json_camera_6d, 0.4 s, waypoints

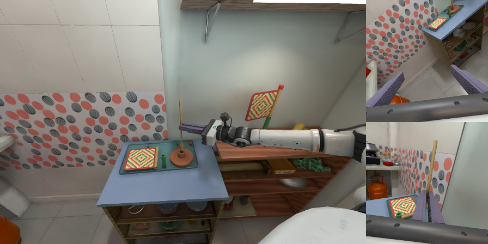R -2 22 622, -87 -13 47, 47 -48 74, 7. L -563 335 89, 12 4 99, 87 48 -13, 128. Head -32 33. Camera 1231, 0 -84 -54
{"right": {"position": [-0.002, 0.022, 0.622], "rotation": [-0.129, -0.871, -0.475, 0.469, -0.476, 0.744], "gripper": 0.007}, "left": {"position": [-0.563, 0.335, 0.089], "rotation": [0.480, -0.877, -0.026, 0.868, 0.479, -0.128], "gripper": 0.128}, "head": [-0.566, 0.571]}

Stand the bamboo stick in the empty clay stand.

{"right": {"position": [-0.002, 0.033, 0.628], "rotation": [-0.107, -0.866, -0.489, 0.468, -0.478, 0.744], "gripper": 0.000}, "left": {"position": [-0.563, 0.335, 0.089], "rotation": [0.479, -0.877, -0.025, 0.869, 0.478, -0.127], "gripper": 0.128}, "head": [-0.565, 0.571]}
